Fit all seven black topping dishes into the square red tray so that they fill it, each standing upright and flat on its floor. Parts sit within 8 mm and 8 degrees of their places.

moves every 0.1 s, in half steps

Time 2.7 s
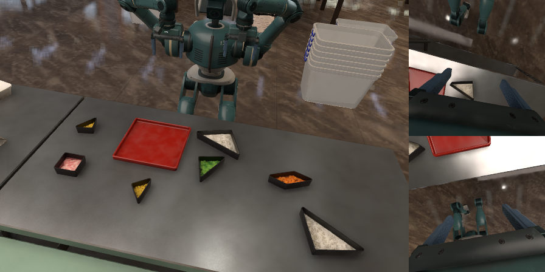C541 R469651557500600500401500511110e419612610 L547642543500600499599500489110e604603590

hold
B502499497
B506496488
B511492476
B517487463
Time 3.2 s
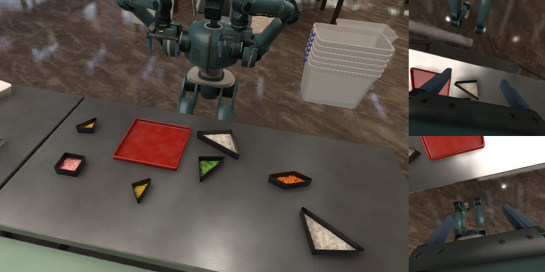C541 R463651557500600500401500516110e416612612 L539642539500600499599500485110e600603585

B523484453
B527480443
B531477435
B533475429
B535473425
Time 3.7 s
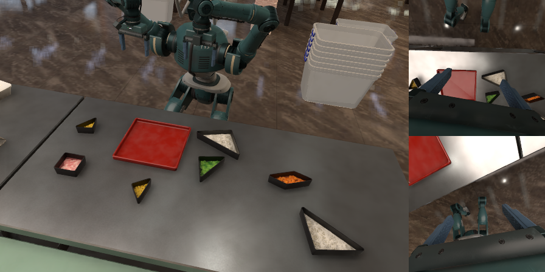C541 R429651559500600500408500539110e398612623 L500642525500600499593500462110e572603557

B536472423
B536472422
B534473425
B533475428
B531477434
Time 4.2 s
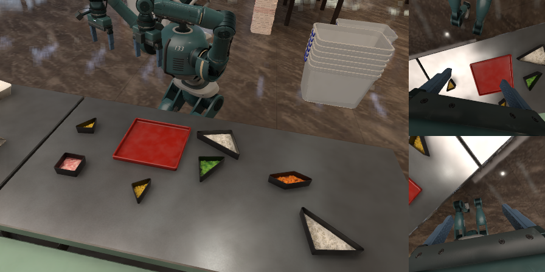C541 R391651574500600500422500563110e379612644 L449642520500600499578500438110e527603531

B527480442
B523483451
B518487461
B513491473
B507495485
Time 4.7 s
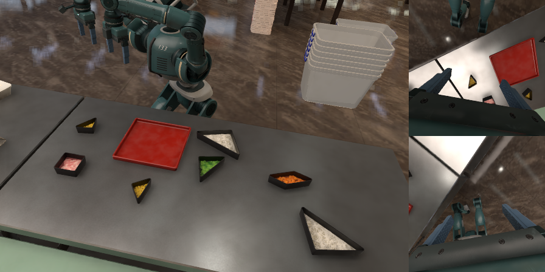C541 R373651585500600500433500574110e371612658 L422642524500600499568500427110e497603522

hold
hold
hold
hold
hold
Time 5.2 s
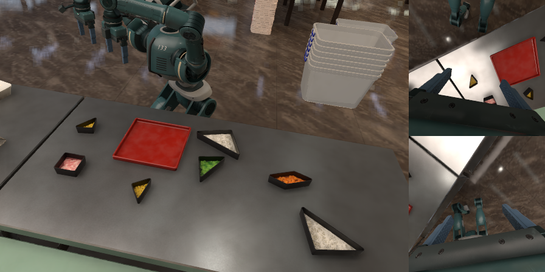C541 R373651586500600500433500574110e371612659 L422642524499600499568500427110e496603522

L493510491500494500460e495508489
L483522480500486500460e487518477
L472544467500474502460
L465562458500466502460
L460576453500462502460
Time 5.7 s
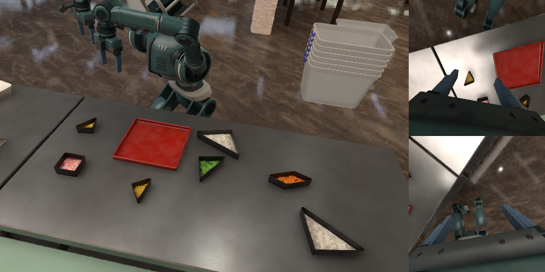C541 R373651586500600500433500574110e371612659 L416653516499600500582501442077e492607517

L457582449500462504460e470534467
L457588447500460504460e468540466
L457590447502460504460e465546464
L457592449502460504465e462548466
L457592449500460504500e460548471
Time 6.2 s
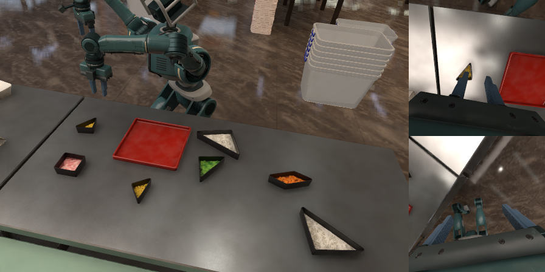C541 R373651586500600500433500574110e371612659 L404677502496600500597504476032e482618508

L460590451500462502500e462556470
L462584454500466502500
L469572463500472502500
L481552476500480502500
L491528489
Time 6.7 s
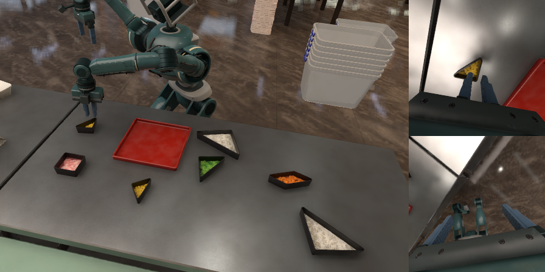C541 R373651586500600500433500574110e371612659 L396696493495600500600505502020e473630503

L496508497500498502500
hold
hold
hold
hold
L505516495
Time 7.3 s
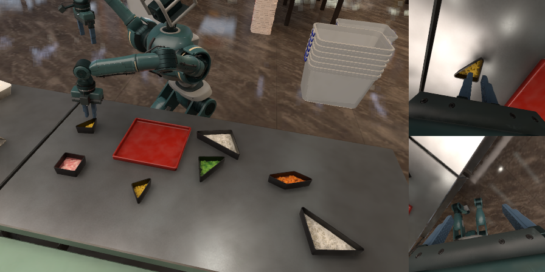C541 R373651586500600500433500574110e371612659 L396696493494600500600506502020e473631503

L511530491500498500500
L511538489e508528481
L505536493e506528483
L502538498
L500534500
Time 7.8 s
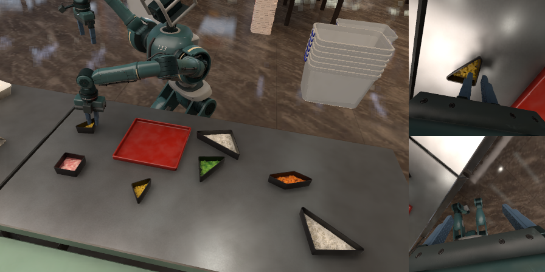C541 R373651586500600500433500574110e371612659 L397705491494600500600506503020e474636500

L500526500
L502516498
hold
L500502500
L498500500500500500480
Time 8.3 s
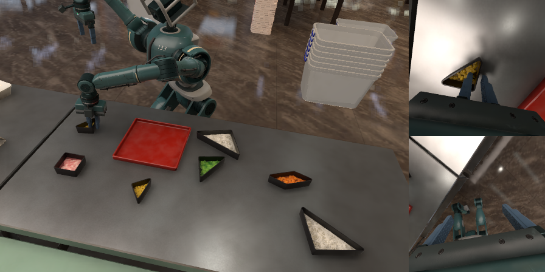C541 R373651586500600500433500574110e371612659 L398709491494600500600506503020e474638499

L500500500
hold
hold
hold
hold
L500498500
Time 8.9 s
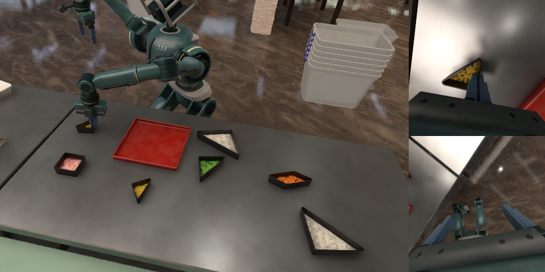C541 R373651586500600500433500574110e371612659 L398709491494600500600506503002e474638499

L500490500
L500476500
L500456500
L500442500
L500446502
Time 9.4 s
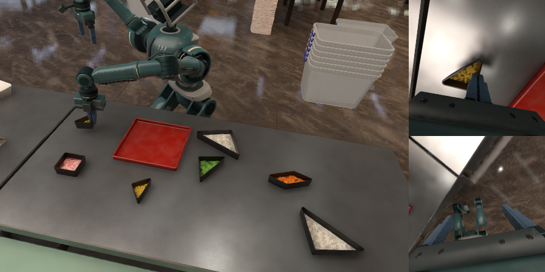C541 R373651586500600500433500574110e371612659 L398700491494600500600506503002e475635500

L498460502
L500478500
hold
hold
hold
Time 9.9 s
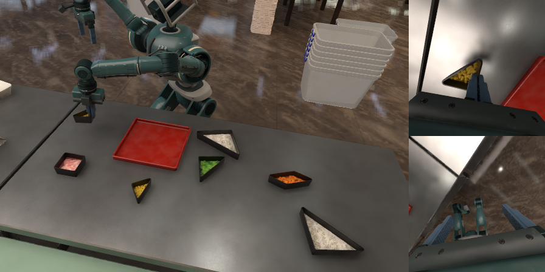C541 R373651586500600500433500574110e371612659 L398695491494600500600506503002e475633501

L523496503500492500500
L551492506500484500500
L582492510500474500500
L604496513500466500500
L619498516500460500500e621502485
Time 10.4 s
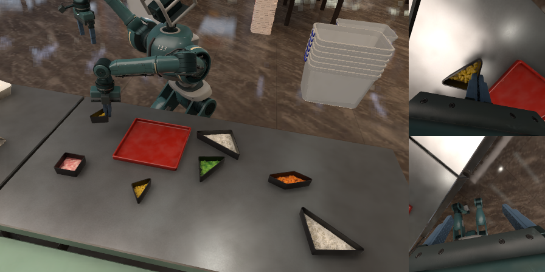C541 R373651586500600500433500574110e371612659 L417694493494600499597507524002e492630498

L623502515500458500500e625528485
L621506515500460500500e622536491
L611508515500464498500e611542498
L586510512500470498500e583546500
L559512507500480498500
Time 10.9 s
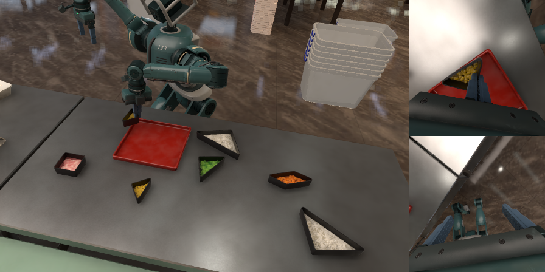C541 R373651586500600500433500574110e371612659 L444696497494600497584507554002e522639496

L532508502500490498500
hold
hold
hold
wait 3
L502498500
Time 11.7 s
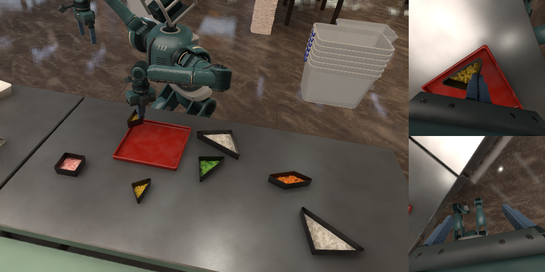C541 R373651586500600500433500574110e371612659 L447696497494600496583507556002e525642496

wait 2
L500500500
hold
L498502502500498502500
L497506506500496502500
L497510506498496502500
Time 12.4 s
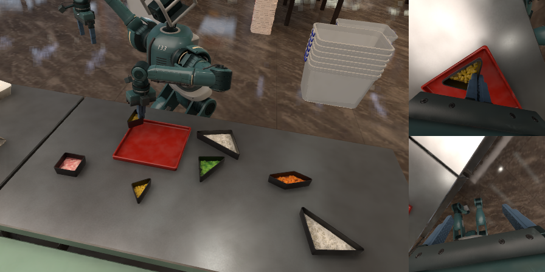C541 R373651586500600500433500574110e371612659 L447697497494600496582507557002e526642496

L497516504
L498522500
L500530500
L500534500
L500532500
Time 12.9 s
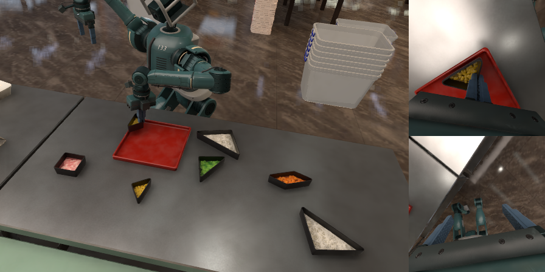C541 R373651586500600500433500574110e371612659 L447704498493600495581508557002e525644495

L500524500
L500518500e497518494
L500510500
hold
hold
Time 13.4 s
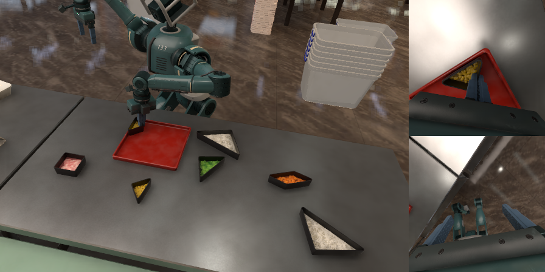C541 R373651586500600500433500574110e371611659 L447708498493600496581508558002e525647494

L500502500500500498518
hold
L500502500
hold
hold
hold
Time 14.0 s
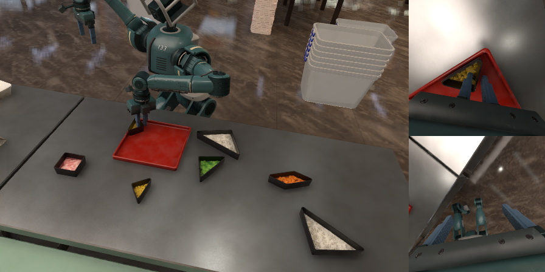C541 R373651586500600500433500574110e371612659 L447708498494600496581508558020e525647494

L500484500
L500456500
L493448491500496502500
L479466476503490506500
L460482457503482512500
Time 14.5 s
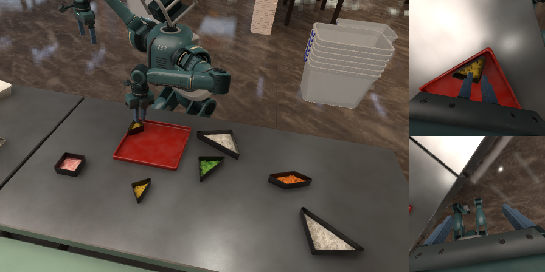C541 R373651586500600500433500574110e371612659 L444699496492600496579509560020e524645495

L442486437506474519500
L428486420509468523500e465494492
L421488413511466525500e457492491
L416490410511464527500
L418494409513464527500
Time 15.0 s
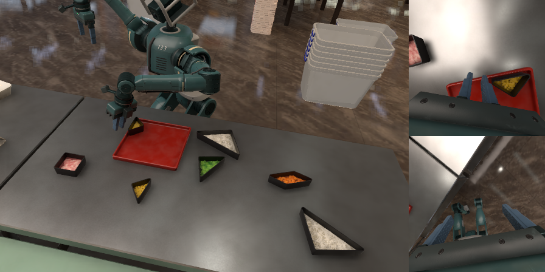C541 R373651586500600500433500574110e371611659 L425696475473596500556516581020e514644492

L418496409515464526500
L418498407517464526500
L422500411517468524500
L429502416517470522500
L441506431514474518500
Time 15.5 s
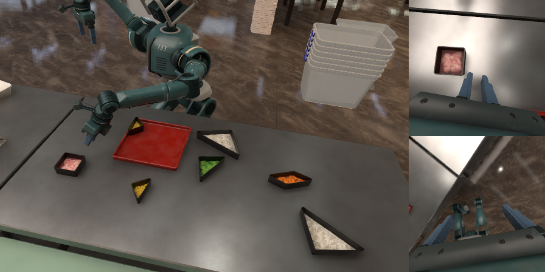C541 R373651586500600500433500574110e371611659 L404695451452588503525510596020e494650490

L455510447512482515500
L472508467507488511500
L488504485
hold
hold
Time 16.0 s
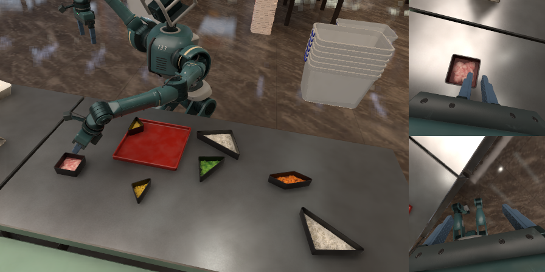C541 R373651586500600500433500574110e371611659 L398697444445584504515505599020e485654491

hold
L488510503
L477520507498498500500
L477526507
L484528504
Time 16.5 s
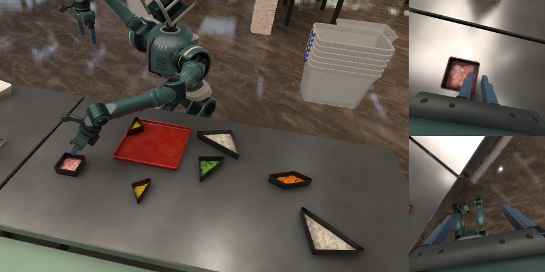C541 R373651586500600500433500574110e371611659 L394700445445584503514506599020e483655491

L492532501
L498536500
L500526500
L500516500
L500506500
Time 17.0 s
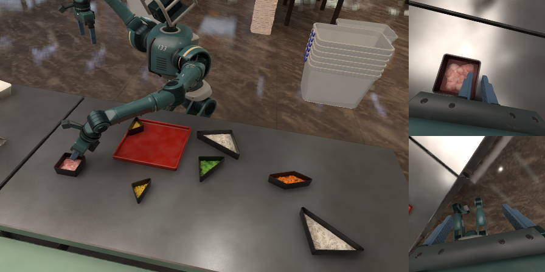C541 R373651586500600500433500574110e371611659 L393708445445584502514506599020e482659491

hold
L500500500500500500480
hold
L500500500
hold
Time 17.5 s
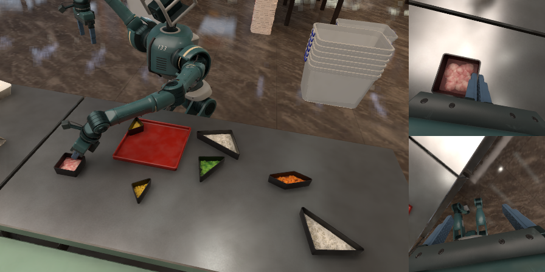C541 R373651586500600500433500574110e371611659 L393708445445584502514507599003e482659491

L500498500
L500490500e498488502
L500476500
L500454500
L500442500
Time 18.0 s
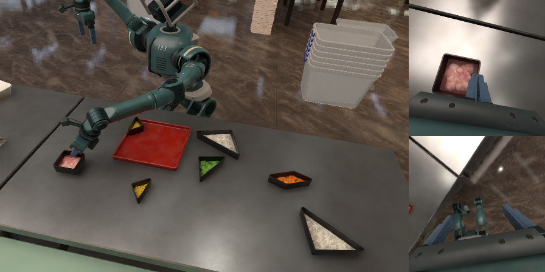C541 R373651586500600500433500574110e371612659 L393703445445584503514506599002e482656491

L500446500
L500460502
L500478500
hold
L500498500
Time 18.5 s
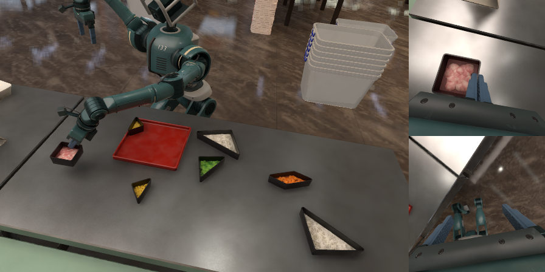C541 R373651586500600500433500574110e371612659 L393694445445584503514506599002e481652492

hold
L502498502
L518496512500506500500
L535494526500516500500
L558492543500526500500
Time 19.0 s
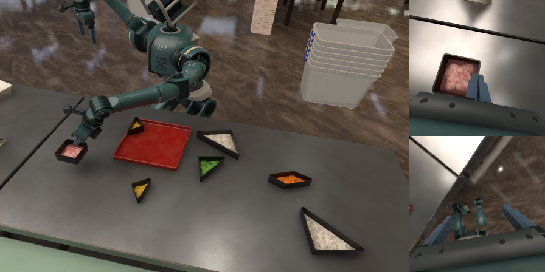C541 R373651586500600500433500574110e371612659 L398693449446584507522506597002e486651491

L576492557500532500500
L591496565500536500500
L597498569500540500500e605504505
L605500570500542500500e600506510
L607500567502540500500
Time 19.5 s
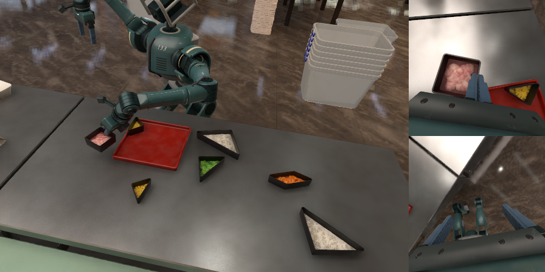C541 R373651586500600500433500574110e371612659 L424693466451584524553507584002e513652490

L609504565502540500500
L607504563500540500500
L604506560500538500500
L597508552500534498500
L578508541502528498500
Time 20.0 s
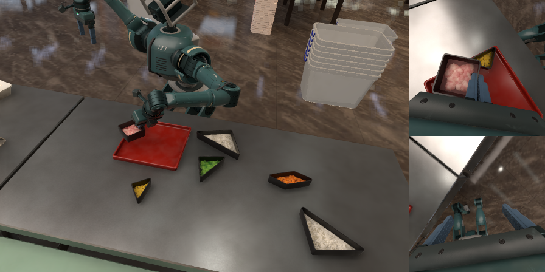C541 R373651586500600500433500574110e371612659 L451694481461584538578507562002e536659496

L554508528502520500500
L530506514
L511502505500504500500
hold
hold
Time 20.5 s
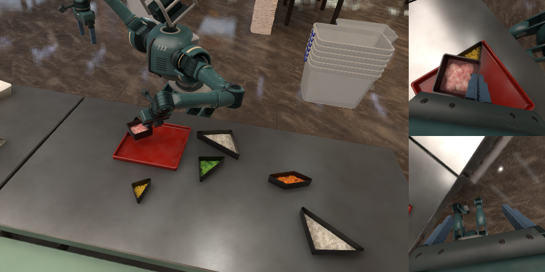C541 R373651586500600500433500574110e371612659 L456695484464584542582507557002e540662499

hold
L498506500500498500500
L498514500
L498528500500498500500
L500538500
L500540500
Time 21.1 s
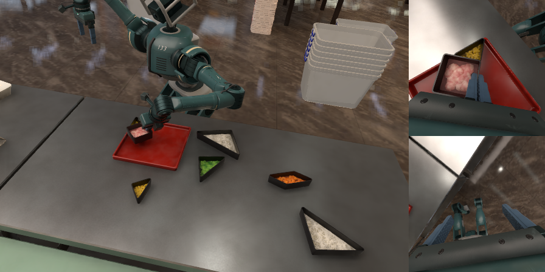C541 R373651586500600500433500574110e371612659 L456701484464584541581507558002e541663499

L500534500
L500524500
L500514500
hold
hold
